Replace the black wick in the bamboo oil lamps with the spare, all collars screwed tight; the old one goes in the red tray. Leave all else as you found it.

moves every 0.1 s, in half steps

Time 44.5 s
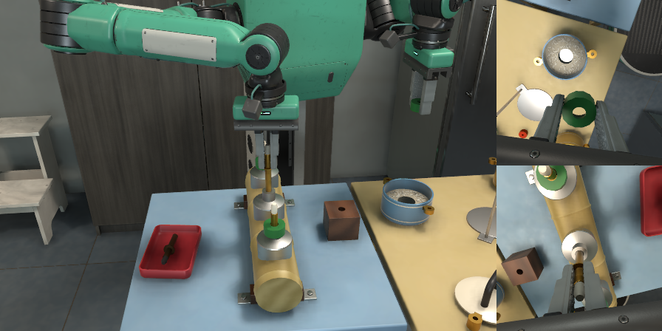C530 R506611442500600501400500509011e418549472 L585598476500600500487500599036e653517534

R499534502
R499544502e503514493
R501544503e505510493
R501534503
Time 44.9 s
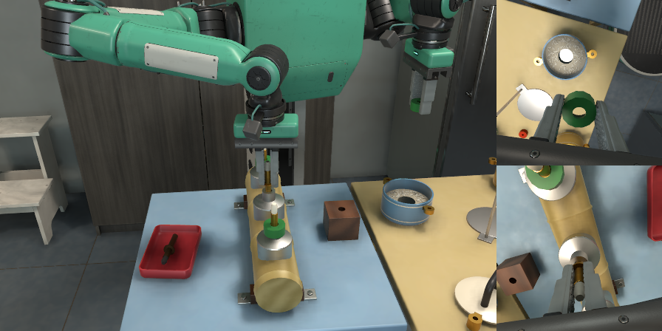C530 R506619442500600501400500509011e419551471 L585598476500600500487500599036e653517534

R500520504
R499506502498500499500
hold
hold
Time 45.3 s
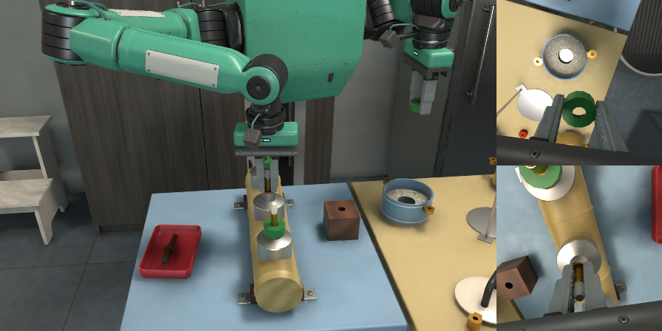C530 R506623442500600500400500509011e418553471 L585598476500600500487500599036e653517534

hold
hold
R501498503
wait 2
R502498501500500500525
hold
R501498503
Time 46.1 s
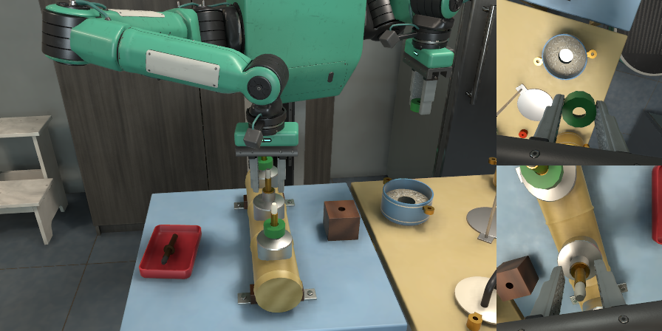C530 R506623441500600500400500509036e419553471 L585598476500600500487500599036e653517534

hold
R501488503 L492498499
R501470503 L475498491
R499452502 L452500481500498500500
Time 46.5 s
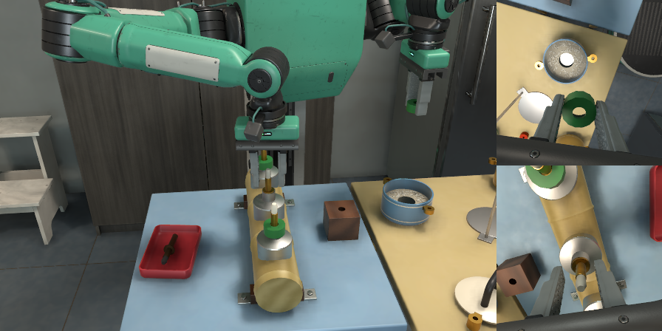C530 R506619442500600500400500509036e419552471 L582598475500600500486500599036e651517532

R497438501 L426500470
R491436500 L409502464
R477444497 L403502462e414496438
R455460489 L400502460497498501500
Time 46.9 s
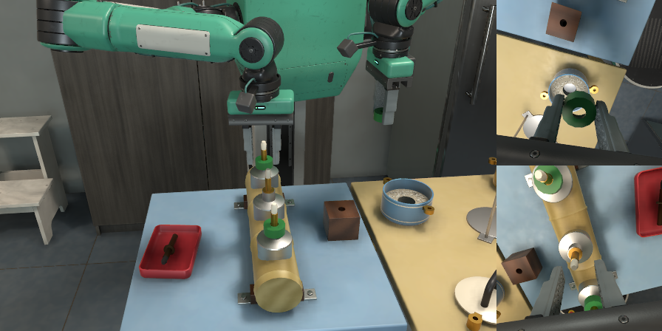C530 R504607441500600500400500509036e416548474 L565599467500600501486499599036e635516520

R427470481e455502533 L400502458
R408480477e443512540 L402504459
R399486475e442520542 L402504459499498502500
R399492475e447522542 L402506459
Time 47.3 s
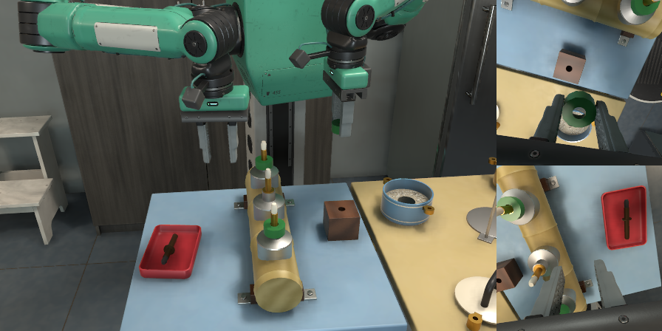C530 R485603436501600500400501509036e404550483 L542600458500600500484500599036e615518508

R402494474e454522539 L404508460
R400496473e456524540 L403510462498498499500
R400498473e462522538 L403514462
R408500477499500502500 L411516463
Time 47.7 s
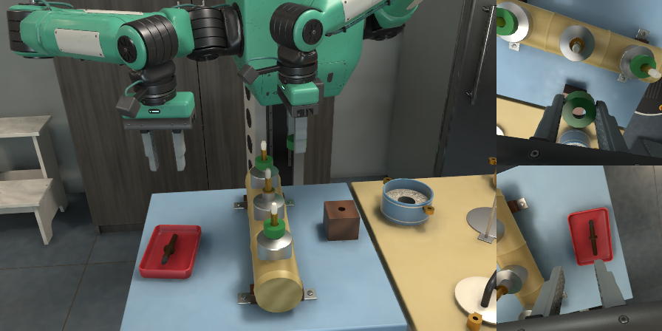C530 R460603429501600501400501509036e394555492 L518603447501600500483500599036e594525500

R419500480 L424520469499498502500
R438498486 L445522476
R458498490 L471524487
R478498495 L488516497
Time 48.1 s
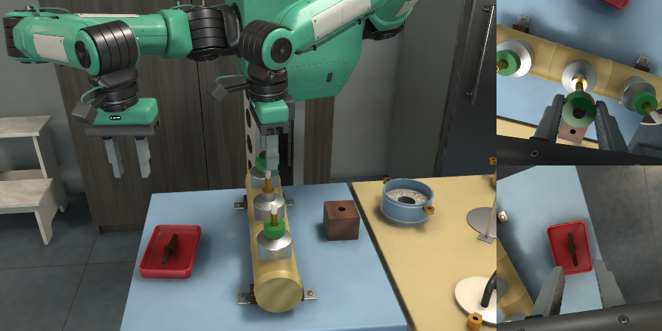C530 R447603425500600500400500509036e389559497 L507608442500600500482500598036e580532497

hold
R501496503 L501498503
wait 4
R503498503
hold
hold
